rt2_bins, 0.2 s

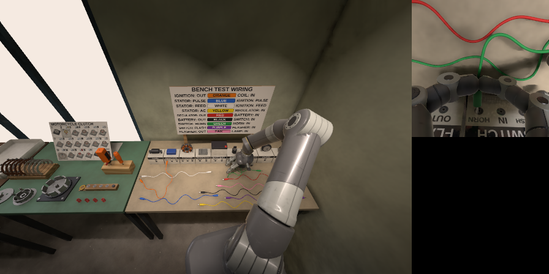R 567 -247 36, 11 -1 -99, 20 98 2, 0, tips 0 -13 158, 30 95 176, 0 6 161, -30 95 176. Base. Camera 20 138 907, 71 -17 -68, -23 -97 0

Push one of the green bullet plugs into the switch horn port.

0 123 127 129 128 128 125 255 128 130 127 128 128 128 128 127 128 128 127 128 128 128 128
